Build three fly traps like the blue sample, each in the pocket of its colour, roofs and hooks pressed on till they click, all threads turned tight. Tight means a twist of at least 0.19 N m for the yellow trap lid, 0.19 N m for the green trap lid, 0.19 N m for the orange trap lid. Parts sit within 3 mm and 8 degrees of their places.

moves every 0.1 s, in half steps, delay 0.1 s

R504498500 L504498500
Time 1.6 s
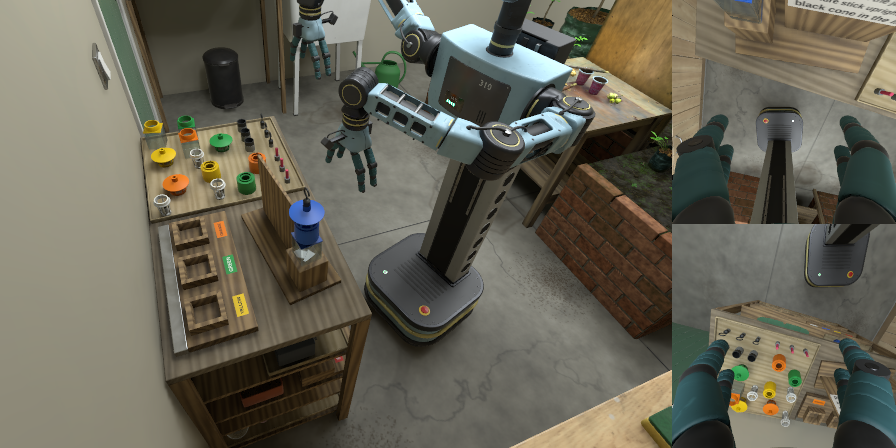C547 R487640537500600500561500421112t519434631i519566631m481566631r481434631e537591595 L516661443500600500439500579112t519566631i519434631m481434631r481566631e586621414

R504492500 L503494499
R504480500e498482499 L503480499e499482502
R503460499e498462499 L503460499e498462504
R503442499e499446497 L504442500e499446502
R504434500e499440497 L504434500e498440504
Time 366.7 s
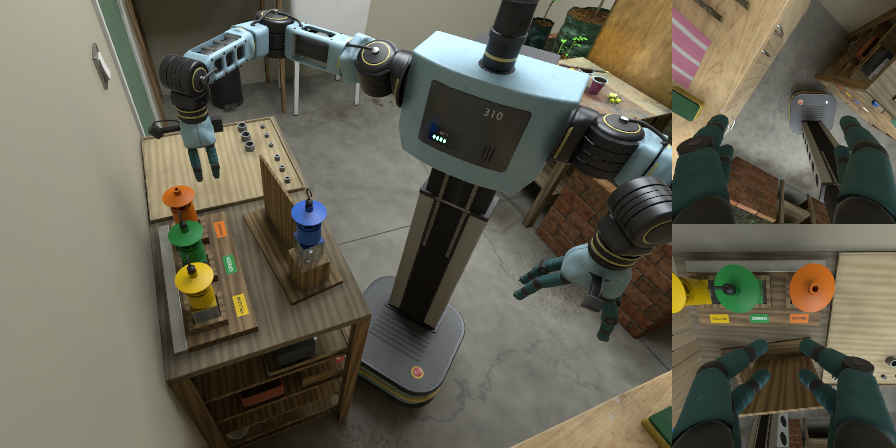C547 R433651429500600499458501591032t519476631i519524631m481524631r481476631e468602495 L599639336500600500416500554112t519566631i519434631m481434631r481566631e673602347

hold
R501498513
R502498505500496500500
hold
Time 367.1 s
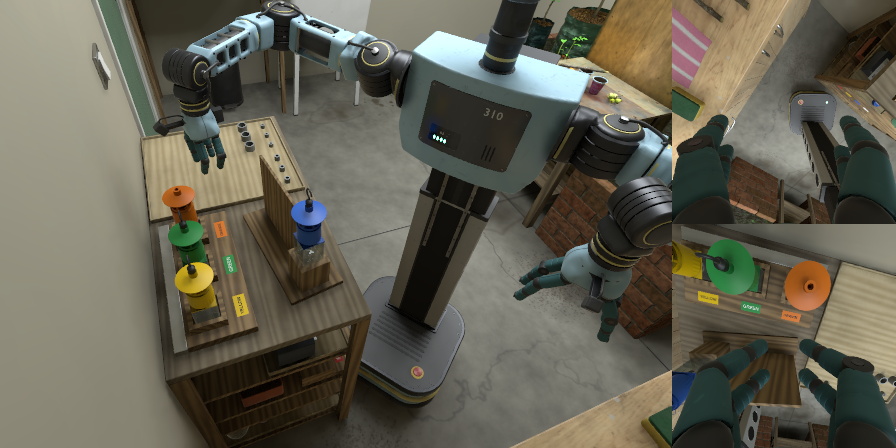C547 R432651434500600500443500582032t519476631i519524631m481524631r481476631e471599500 L599639335500600500416500554112t519566631i519434631m481434631r481566631e673602346

hold
hold
B498498500
B495494500
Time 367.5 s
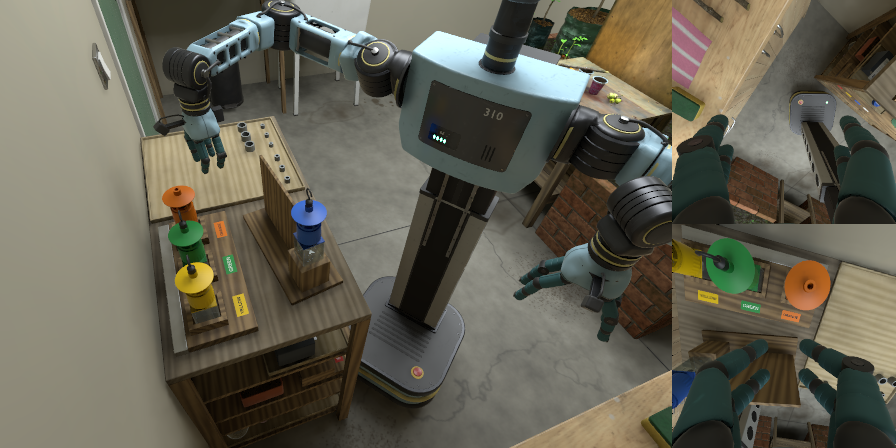C547 R433651434500600500443500582032t519476631i519524631m481524631r481476631e471599500 L599639335500600500416500554112t519566631i519434631m481434631r481566631e673602346

B491490500
R499500508 B487485500
B483481500
B480477500
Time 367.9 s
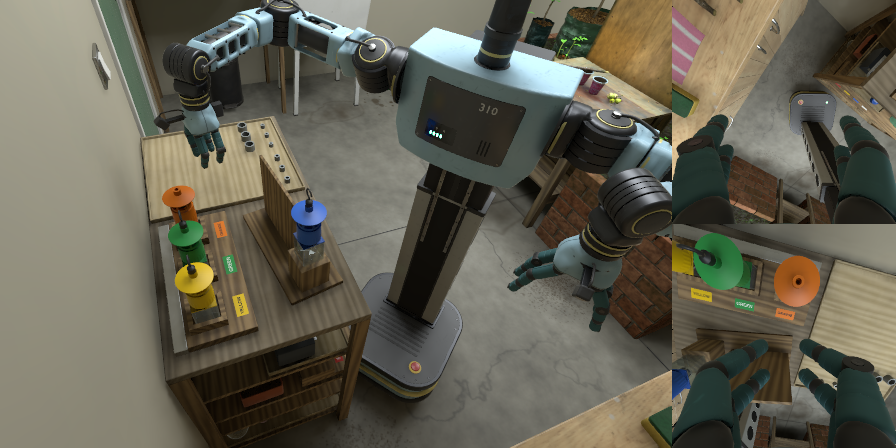C547 R431650441500600500443500582032t519476631i519524631m481524631r481476631e470599506 L598639341500600500416500554112t519566631i519434631m481434631r481566631e672602352

B476474500
B473470500
B470466499
B467462499
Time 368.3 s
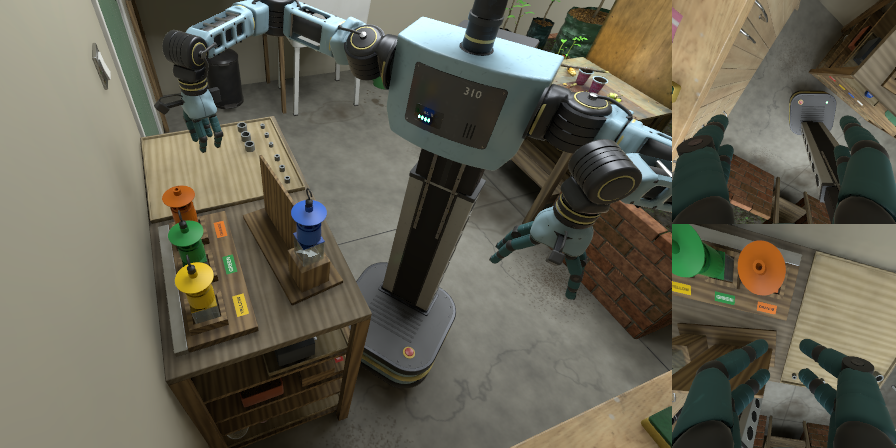C547 R427651456500600500443500582032t519476631i519524631m481524631r481476631e466599520 L594639357500600500416500554112t519566631i519434631m481434631r481566631e668602366

B464459500
B462457500
B459454499
B457452499
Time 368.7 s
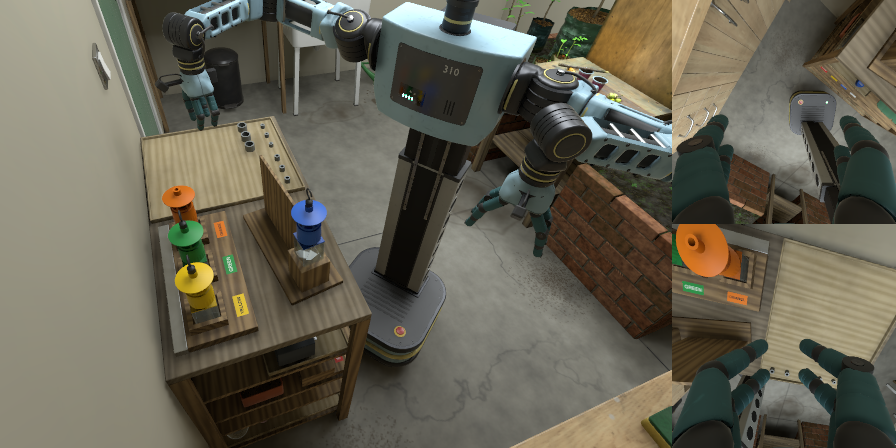C547 R420651480500600500443500582032t519476631i519524631m481524631r481476631e460599542 L587639380500600500416500555112t519566631i519434631m481434631r481566631e661602388

B455449500
B454448500
B452446500
B451445499
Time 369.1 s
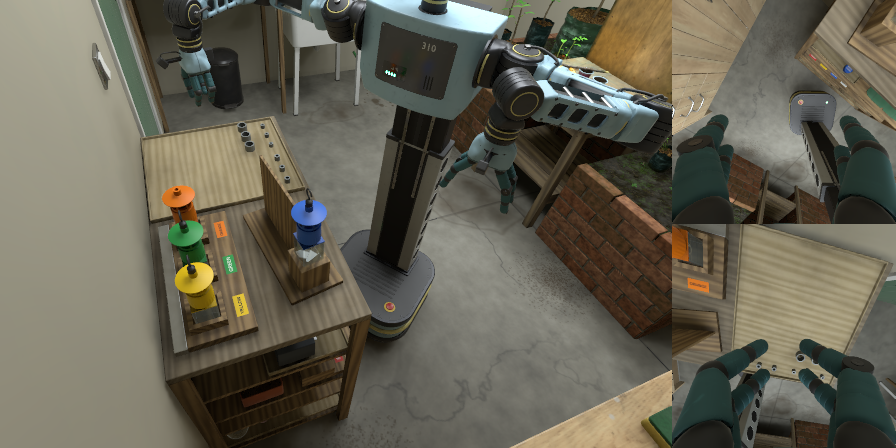C547 R412651508500600500443500582032t519476631i519524631m481524631r481476631e453599570 L579639408500600500416500555112t519566631i519434631m481434631r481566631e653602416

B450444499
B450444499
B450444500
B450444500
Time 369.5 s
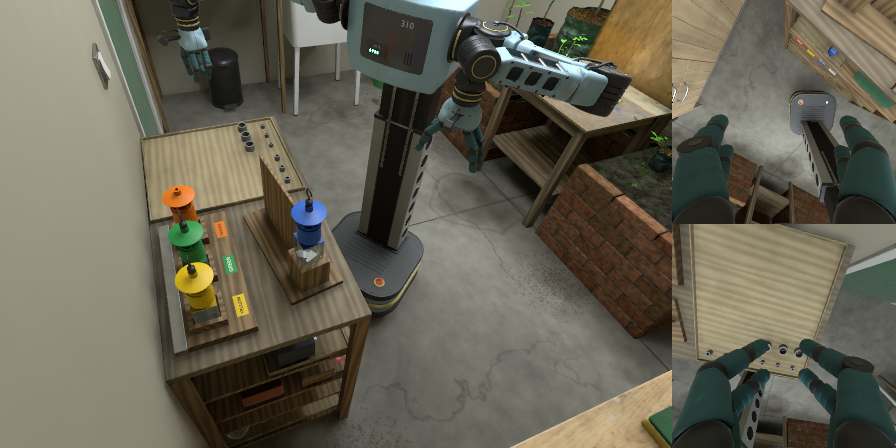C547 R404651540500600500443500582032t519476631i519524631m481524631r481476631e444599601 L570639439500600500416500555112t519566631i519434631m481434631r481566631e645602446

B451444500
B452445499
B453446499
B453448499
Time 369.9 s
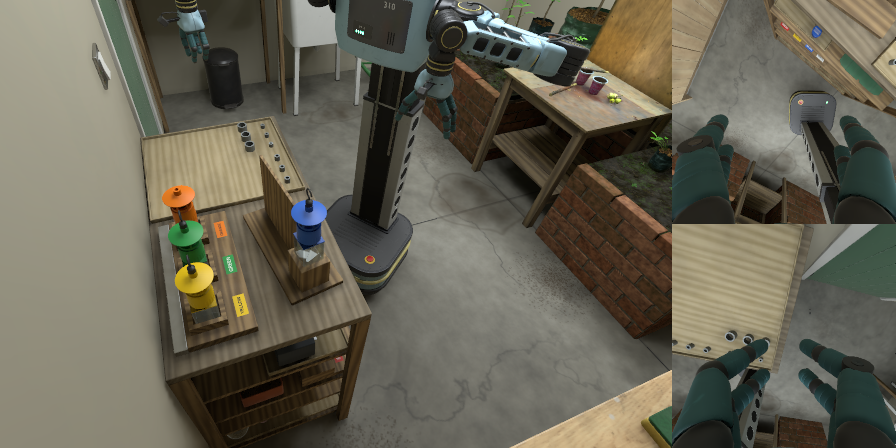C547 R395651570500600500444500583032t519476631i519524631m481524631r481476631e436599632 L561639470500600500416500555112t519566631i519434631m481434631r481566631e636602477

B455450500
B457452500
B459454500
B462457499
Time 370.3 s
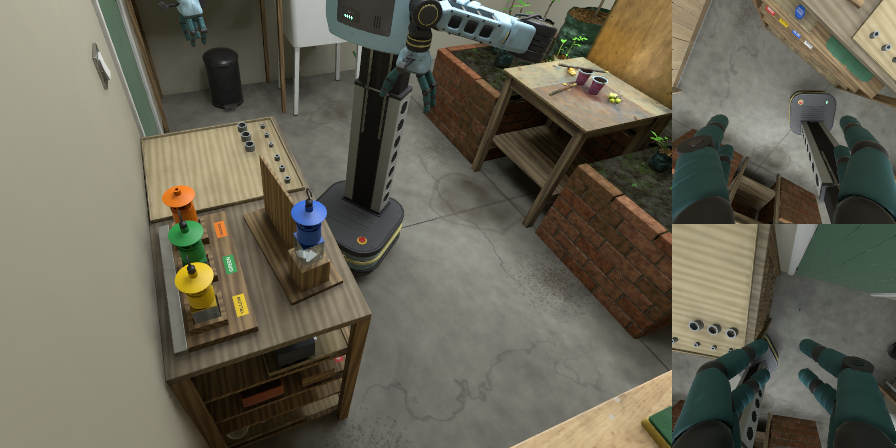C547 R388651598500600500444500583032t519476631i519524631m481524631r481476631e428599660 L554639498500600500416500555112t519566631i519434631m481434631r481566631e628602505

B465460499
B467463500
B470466500
B473469500
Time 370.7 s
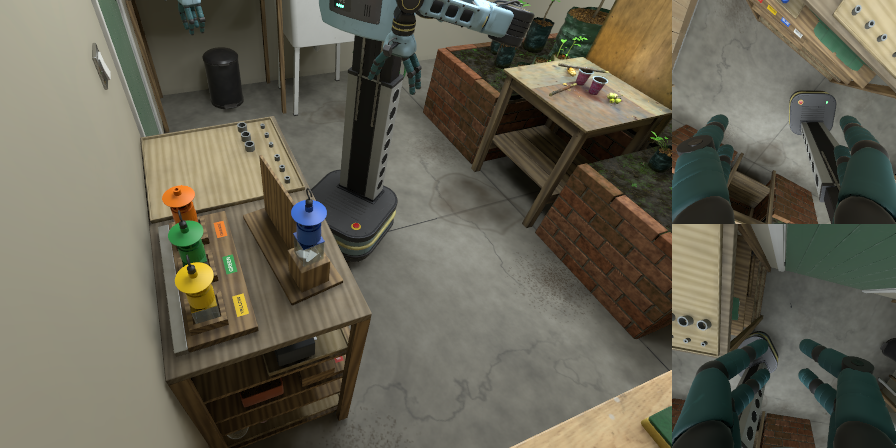C547 R382651620500600500444500583032t519476631i519524631m481524631r481476631e422599683 L548639520501600500417500555112t519566631i519434631m481434631r481566631e622602527

B476473500
B480478500
B484482499
B487486500
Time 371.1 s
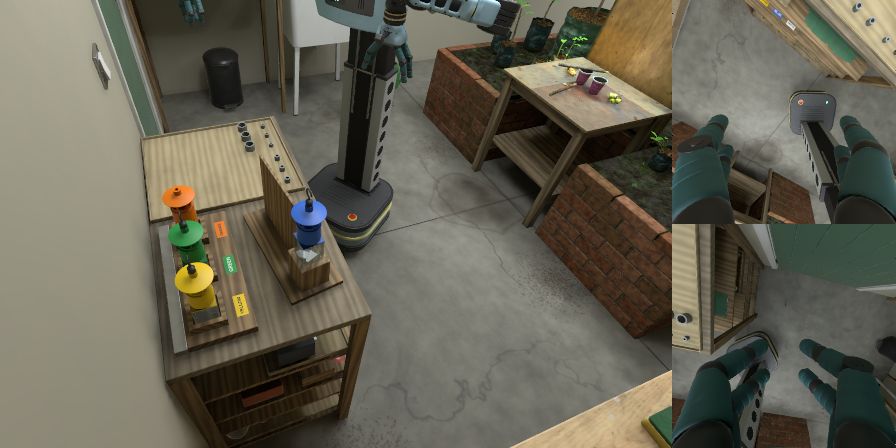C547 R378651635500600500444500583032t519476631i519524631m481524631r481476631e418599698 L544639534500600500417501555112t519566631i519434631m481434631r481566631e618602543

B491490500
B495494500
hold
hold
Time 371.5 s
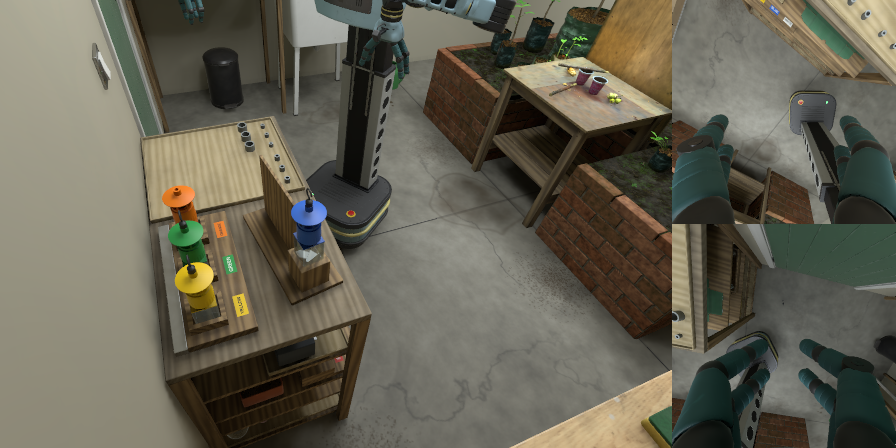C547 R377651639500600500444500583032t519476631i519524631m481524631r481476631e416599704 L543639539500600500417500555112t519566631i519434631m481434631r481566631e616602548

hold
hold
hold
hold
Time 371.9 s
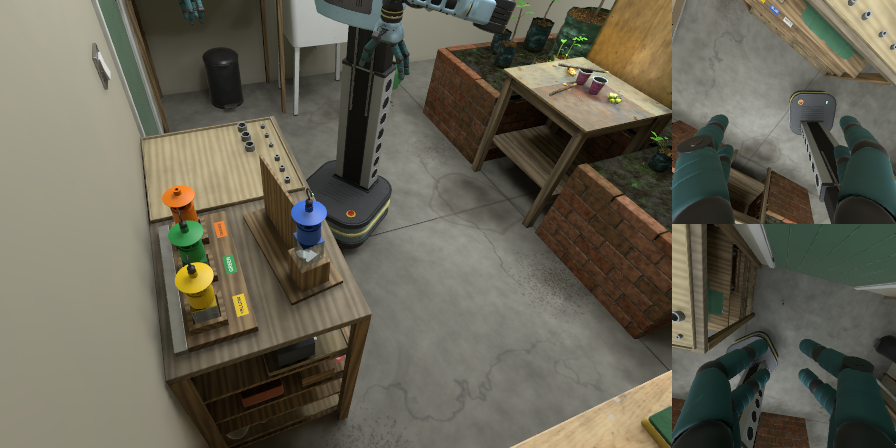C547 R377651639500600500444500583032t519476631i519524631m481524631r481476631e416599704 L543639538500600500417500555112t519566631i519434631m481434631r481566631e616602549

hold
hold
hold
hold
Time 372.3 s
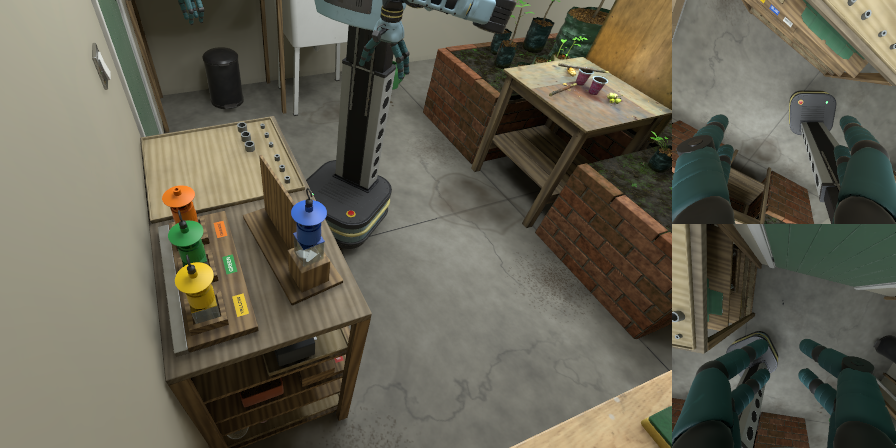C547 R377651639500600500444500583032t519476631i519524631m481524631r481476631e416599705 L543639538500600500417500555112t519566631i519434631m481434631r481566631e616602549

R504504502 L504504502
R503510503e500512500 L503510503e500512500
R501520503e498522499 L502520501e498522499
R502528501e498534499 L502528501e498532499
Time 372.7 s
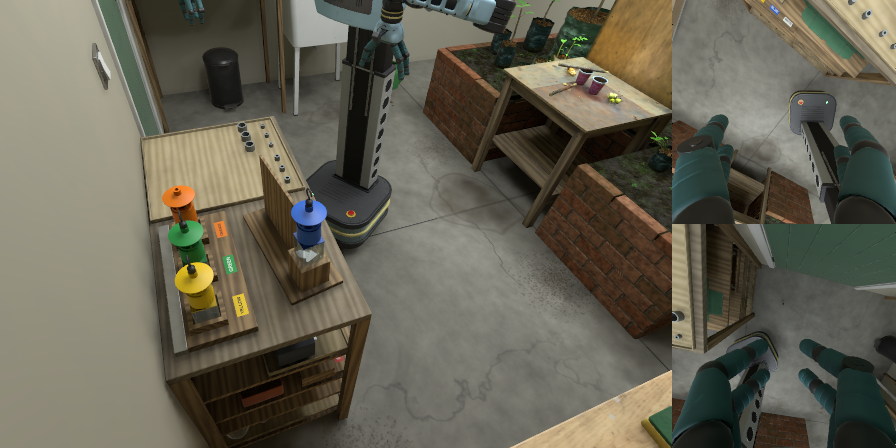C547 R377652639500600500444500583032t519476631i519524631m481524631r481476631e417599705 L543640538500600500417500555112t519566631i519434631m481434631r481566631e616602549

R502536501e499540497 L502536501e498540499
R502544501e498548499 L502546501e498548499
R502552501e500552500 L502554501e500552500
R502560501e500554500 L502562501e502554501
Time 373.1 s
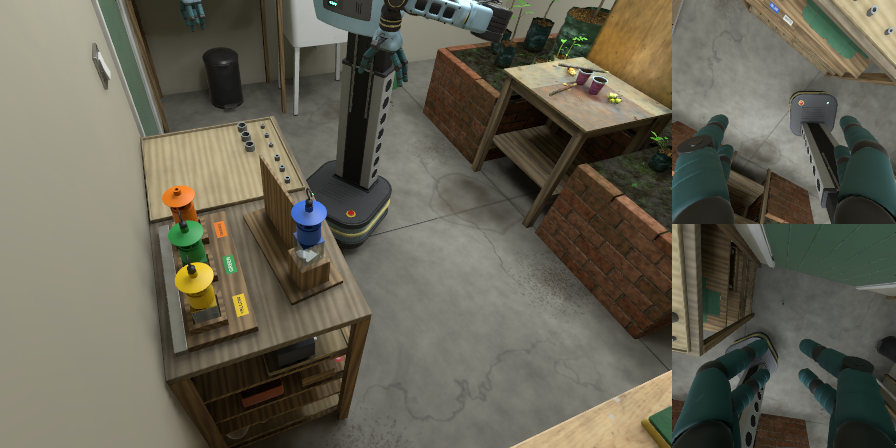C547 R377658639500600500444500583032t519476631i519524631m481524631r481476631e416605705 L543646538500600500417500555112t519566631i519434631m481434631r481566631e616608549

R502564501e500554500 L502564501e502554501
R504560502e500554500 L504560502e502554501
R502554501e500554500 L503556503e500554500
R502552501e500554500 L503554503e500554500
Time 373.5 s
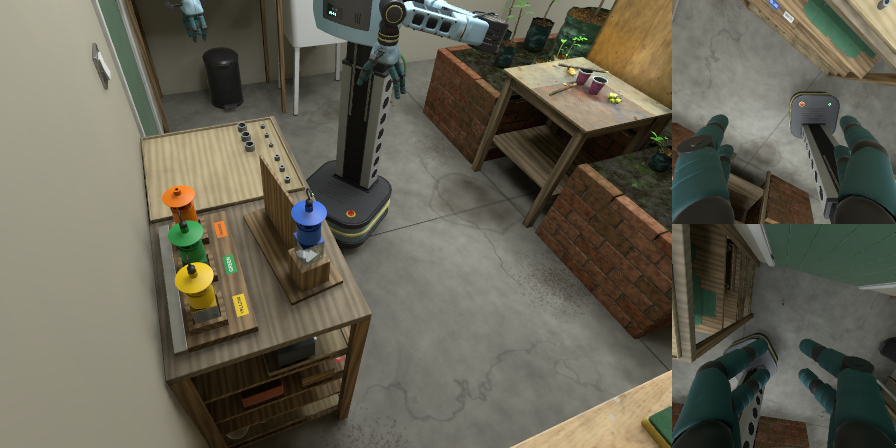C547 R377668639500600500444500583032t519476631i519524631m481524631r481476631e416613705 L543656538500600500417500555112t519566631i519434631m481434631r481566631e617616549

R502552501e500554500 L501554503e500554500
R502552501e500554500 L502552501e498554499
R502552501e500556500 L502552501e498556499
R501556503e500558500 L502554501e498558499
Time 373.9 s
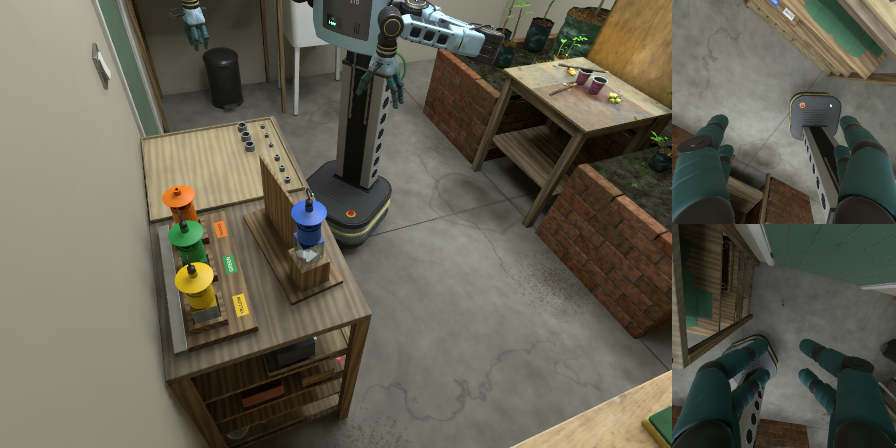C547 R377676639500600500444500583032t519476631i519524631m481524631r481476631e416621705 L543664538500600500417500555112t519566631i519434631m481434631r481566631e617625549

R501558503e500560500 L502558501e498560499
R502560501e500562500 L502560501e500560500
R502560501e498564499 L502562501e500562500
R504558502e498562499 L502560501e500562500
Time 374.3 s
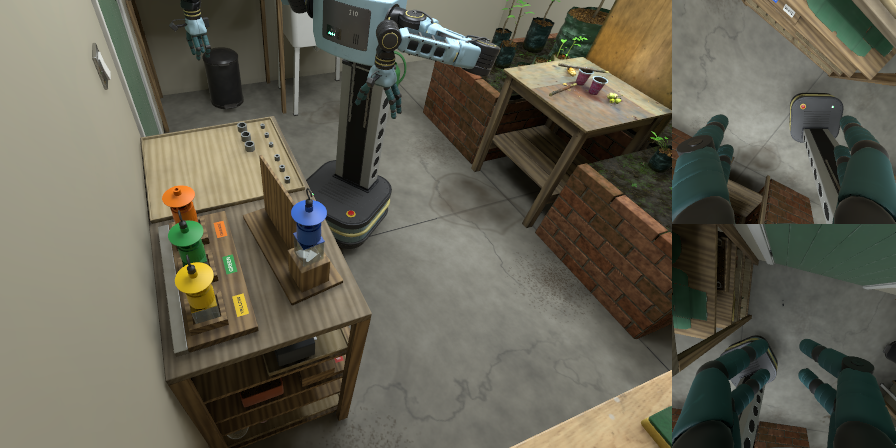C547 R377685639500600500444500583032t519476631i519524631m481524631r481476631e417630705 L543673538500600500417500555112t519566631i519434631m481434631r481566631e617634549

R502556501e500558500 L502558501e500558500
R502554501e500556500 L502556501e500556500
R502554501e498556499 L502554501e500556500
R502554501e500556500 L502554501e500556500
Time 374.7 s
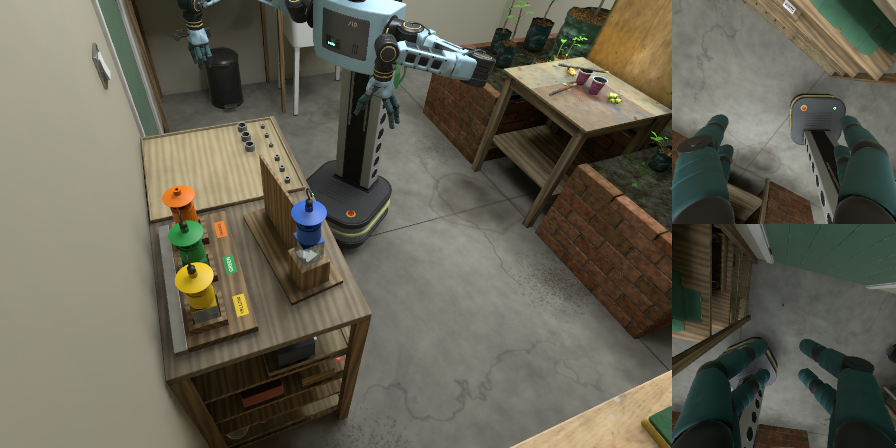C547 R377694639500600500444500583032t519476631i519524631m481524631r481476631e417639705 L543682538500600500417500555112t519566631i519434631m481434631r481566631e617643549

R502554501e500556500 L501554503e500556500
R502554501e500558500 L501556503e500556500
R502558501e500560500 L501558503e500560500
R502560501e500562500 L502562501e500562500
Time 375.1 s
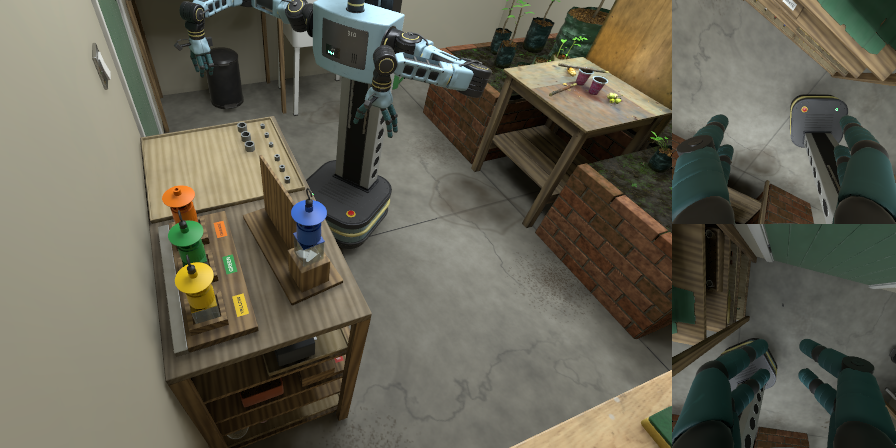C547 R377703639500600500444500583032t519476631i519524631m481524631r481476631e416648704 L543691538500600500417500555112t519566631i519434631m481434631r481566631e617652549

R502562501e500564500 L502564501e500564500
R502562501e500564500 L502564501e500564500
R502562501e500564500 L502564501e500564500
R501562503e500564500 L502562501e500564500
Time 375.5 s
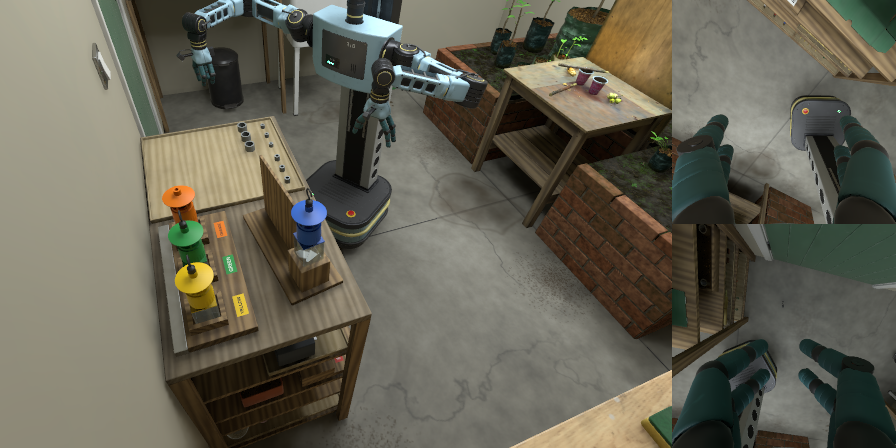C547 R377713639500600500444500583032t519476631i519524631m481524631r481476631e416658704 L543701538500600500417500555112t519566631i519434631m481434631r481566631e617661549

R501562503e500564500 L502562501e500564500
R502564501e500566500 L502562501e500564500
R502562501e500566500 L502562501e500564500
R502562501e498566499 L502562501e500564500
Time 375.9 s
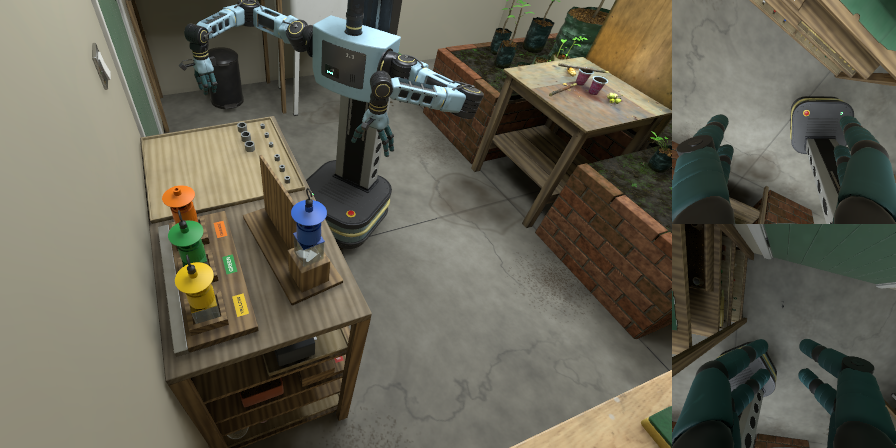C547 R377723639500600500444500583032t519476631i519524631m481524631r481476631e417668705 L543711538500600500417500555112t519566631i519434631m481434631r481566631e617671549

R502560501e500562500 L502562501e500562500
R502560501e500560500 L502562501e500562500
R502558501e500560500 L502560501e500562500
R502560501e500562500 L502560501e500562500
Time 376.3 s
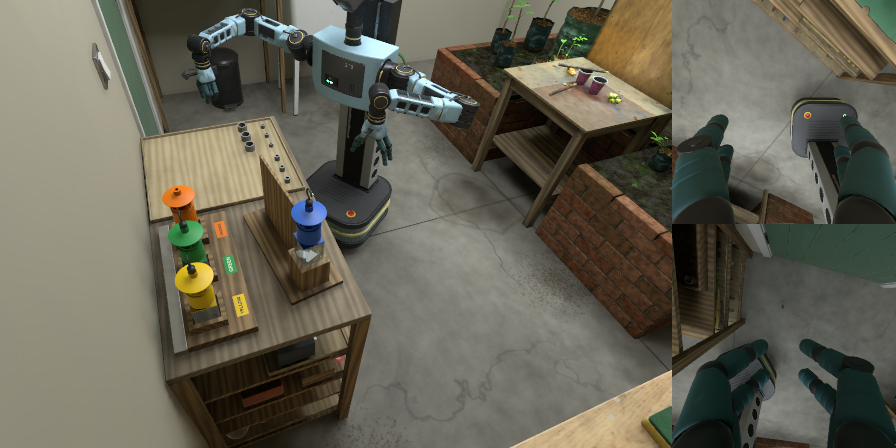C547 R377733639500600500444500583032t519476631i519524631m481524631r481476631e416678705 L543721538500600500417500555112t519566631i519434631m481434631r481566631e617681549

R502560501e500564500 L502560501e500564500
R502562501e500566500 L502562501e500564500
R502558501e498566499 L502558501e498564499
R502552501e498564499 L502552501e498560499
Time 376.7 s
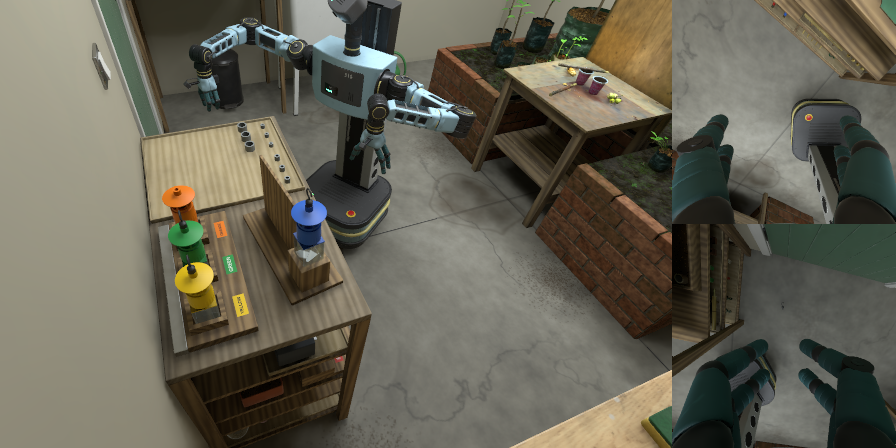C547 R377742639500600500444500583032t519476631i519524631m481524631r481476631e417687705 L543730538500600500417500555112t519566631i519434631m481434631r481566631e617691549

R502544501e498558499 L501544503e497554497
R502534501e500546500 L502536501e498544499
R502526501e500532500 L502528501e498532499
R502518501e500520500 L502520501
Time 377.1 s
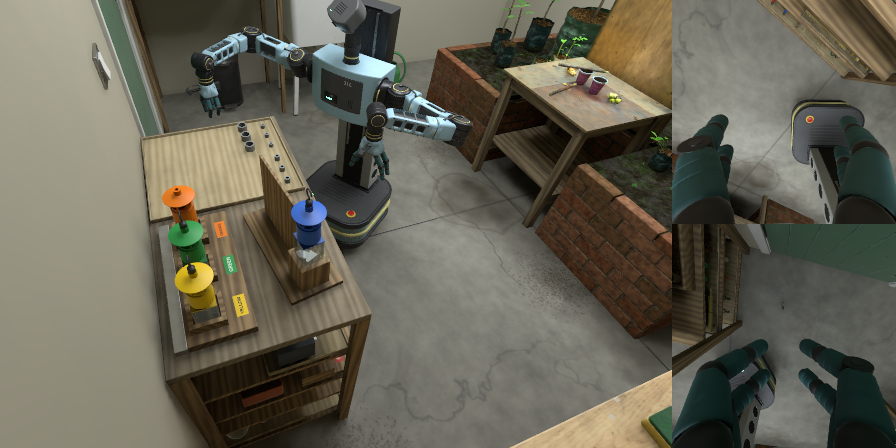C547 R377749639500600500444500583032t519476631i519524631m481524631r481476631e416696705 L543737538500600500417500555112t519566631i519434631m481434631r481566631e616699549

hold
hold
hold
hold
hold
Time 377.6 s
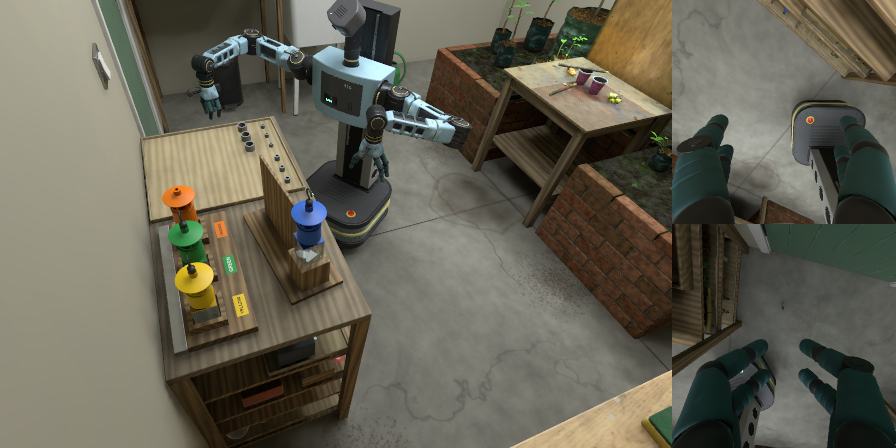C547 R377751639500600500444500583032t519476631i519524631m481524631r481476631e416699705 L543739538500600500417500555112t519566631i519434631m481434631r481566631e616702548

R502506501e500506500 L502506501e500506500
R502514501e500516500 L502514501e500514500
R502526501e500528500 L502526501e500526500
R499536502e498538499 L502538501e500538500
R499546502e500544500 L502548501e500546500
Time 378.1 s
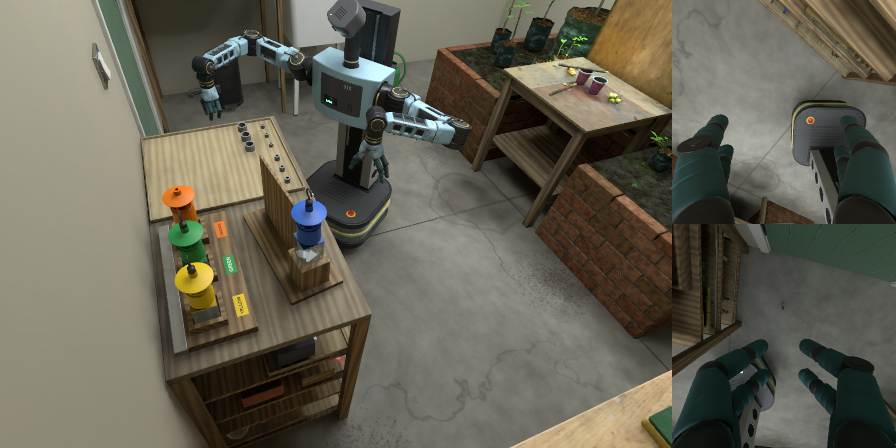C547 R377753639500600500444500583032t519476631i519524631m481524631r481476631e416701705 L543741538500600500417500555112t519566631i519434631m481434631r481566631e616704549

R500558500e500548500 L502558501e502550501
R502560501e500550500 L502560501e502552501
R502558501e500550500 L502558501e500552500
R502550501e500550500 L501552503e500550500
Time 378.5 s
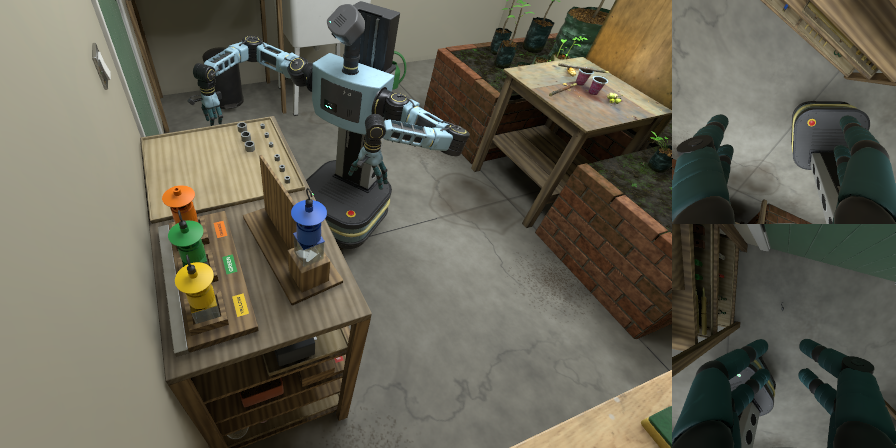C547 R377761639500600500444500583032t519476631i519524631m481524631r481476631e416708704 L543749538500600500417500555112t519566631i519434631m481434631r481566631e617711549

R502546501e500550500 L501548503e498548499
R502548501e500550500 L500550500e500550500
R502550501e500552500 L500550500e500550500
R502554501e500552500 L502554501e500554500
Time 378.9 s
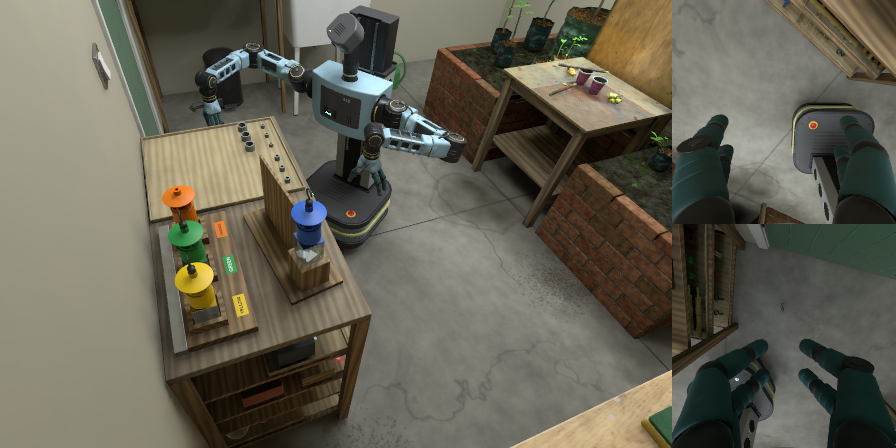C547 R377769639500600500444500583032t519476631i519524631m481524631r481476631e416715705 L543757538500600500417500555112t519566631i519434631m481434631r481566631e617719549

R500552500e500554500 L502552501e500554500
R502552501e500554500 L502552501e500554500
R502550501e500554500 L502552501e498554499
R502552501e500556500 L502552501e498554499
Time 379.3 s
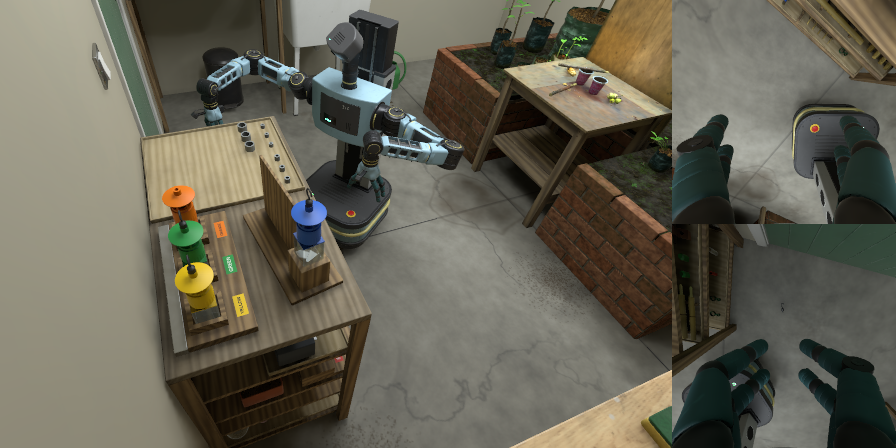C547 R377777639500600500444500583032t519476631i519524631m481524631r481476631e416724705 L543765538500600500417500555112t519566631i519434631m481434631r481566631e617727549

R502554501e500556500 L502556501e500556500
R500556500e498556499 L500556500e500556500
R500552500e498554499 L500552500e498554499
R500546500e500550500 L500548500e498550499
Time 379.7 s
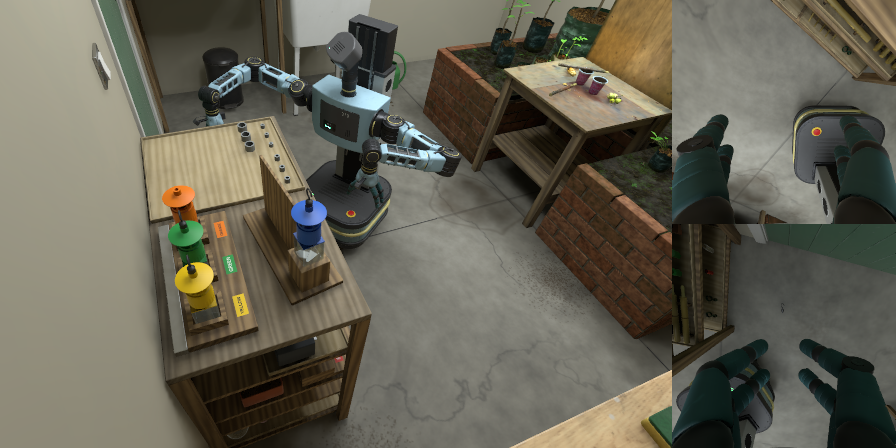C547 R377786639500600500444500583032t519476631i519524631m481524631r481476631e417732705 L543774538500600500417500555112t519566631i519434631m481434631r481566631e617736549

R502546501e500548500 L502548501e500548500
R502548501e500548500 L502548501e500548500
R502546501e500550500 L502548501e500548500
R500546500e500550500 L502548501e500550500
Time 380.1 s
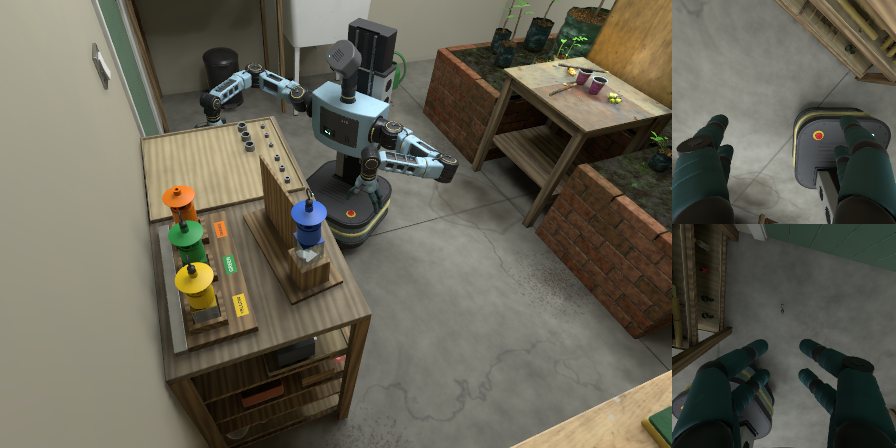C547 R377794639500600500444500583032t519476631i519524631m481524631r481476631e416740705 L543782538500600500417500555112t519566631i519434631m481434631r481566631e617743549

R500546500e500550500 L502548501e500550500
R501550503e500550500 L501550503e500550500
R502550501e500550500 L499550502e500550500
R502550501e500552500 L500552500e500550500
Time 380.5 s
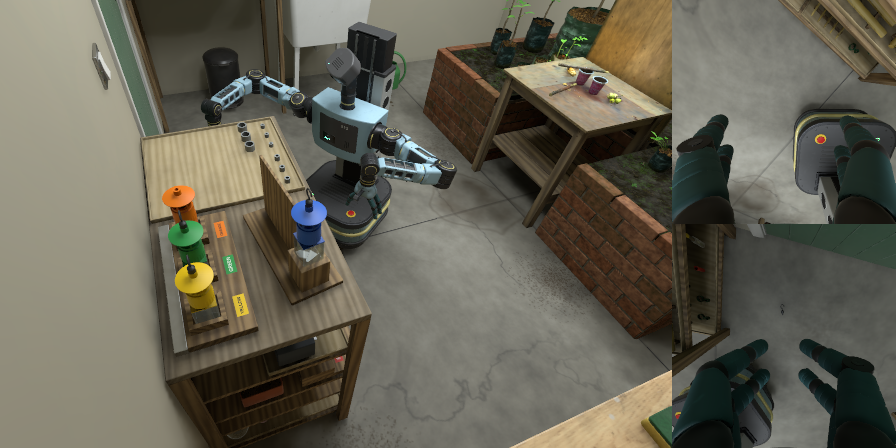C547 R377801639500600500444500583032t519476631i519524631m481524631r481476631e416748704 L543789538500600500417500555112t519566631i519434631m481434631r481566631e617751549

R500550500e500554500 L500552500e498552499
R500554500e500556500 L502554501e500556500
R502556501e500558500 L502556501e500558500
R502558501e500558500 L502556501e500560500
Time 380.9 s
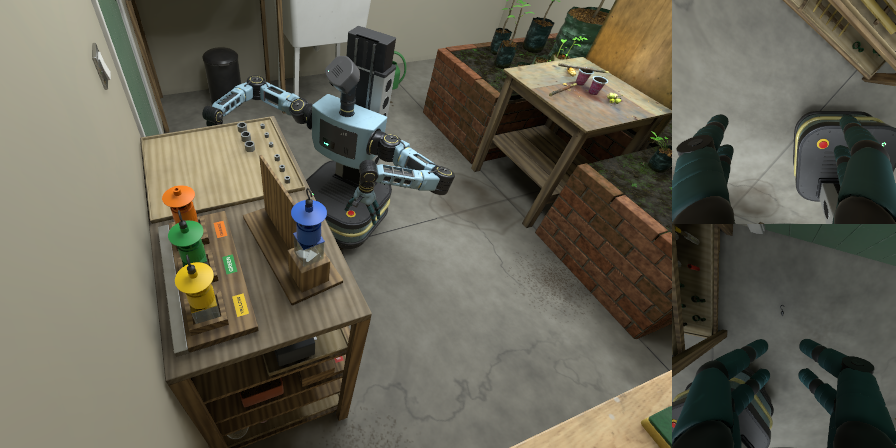C547 R377809639500600500444500583032t519476631i519524631m481524631r481476631e416756704 L543798538500600500417500555112t519566631i519434631m481434631r481566631e617759549

R502556501e500558500 L502556501e500558500
R500550500e500558500 L500550500e498556499
R500542500e498558499 L500544500e497554497
R500532500e500546500 L500532500e497542497
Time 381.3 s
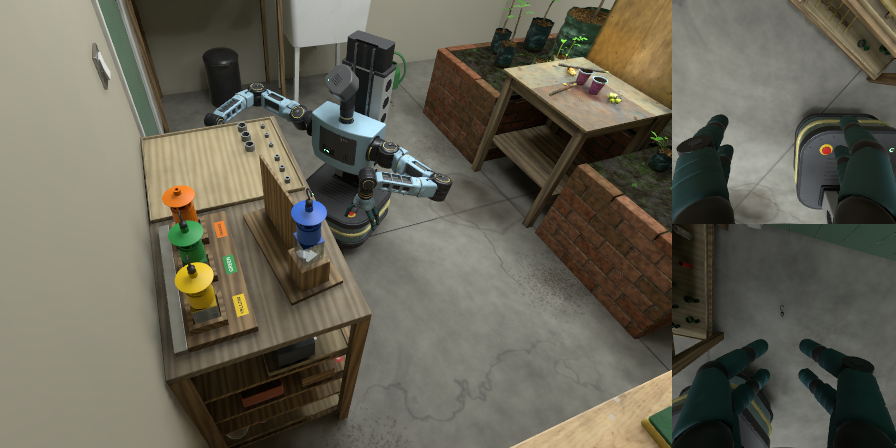C547 R377818639500600500444500583032t519476631i519524631m481524631r481476631e416765705 L543806538500600500417500555112t519566631i519434631m481434631r481566631e617768549

R502520501e500530500 L502522501e498528499
hold
hold
hold
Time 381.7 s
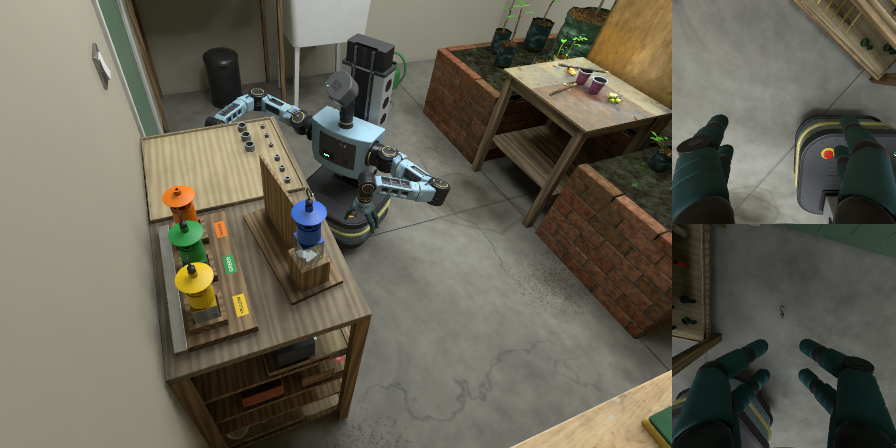C547 R377822639500600500444500583032t519476631i519524631m481524631r481476631e416770704 L543810538500600500417500555112t519566631i519434631m481434631r481566631e616773548

hold
hold
R500522500t500499500i500501500m500501500r500499500
R501550498
R501586498
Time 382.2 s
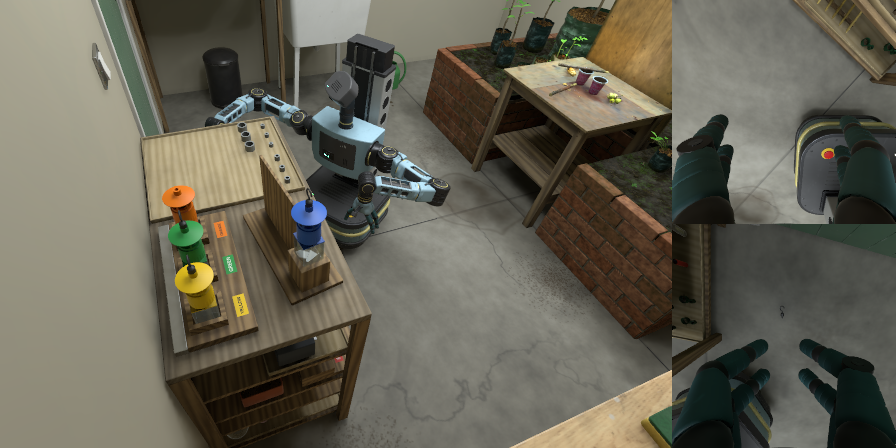C547 R377823639500600500444500583032t519476631i519524631m481524631r481476631e416771704 L543811538500600500417500555112t519566631i519434631m481434631r481566631e616774549

R503612497
R504630495
R504640495
R504644495
